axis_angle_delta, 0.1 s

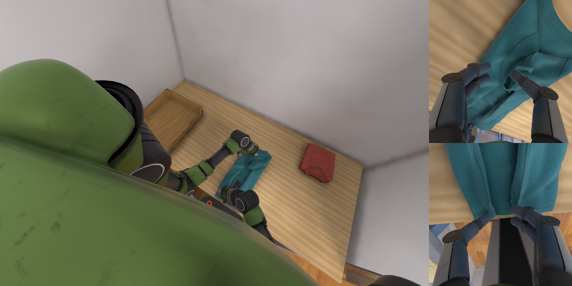R 201 30 51, -1 0 -100, -1 -100 0, 34, tips 0 -26 145, 12 25 146, -12 25 146. L 466 54 56, 0 -1 -100, 50 -87 0, 34, tips 0 26 146, 12 -25 146, -12 -25 146. Base. Camera 85 35 892, 38 25 -89, 55 -84 0

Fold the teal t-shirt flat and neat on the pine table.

right position: 0.0 0.1 1.7; gripper: 3.4; thumb: 0.0 0.0 0.0; index: 0.0 0.0 0.0; middle: 0.0 0.1 0.0
left position: 0.0 0.0 1.6; rotation: 0.70 0.66 0.29 0.1; gripper: 3.4; thumb: 0.0 0.0 0.0; index: 0.0 0.0 0.0; middle: 0.0 0.0 0.0
base: 0.0 0.0 0.0
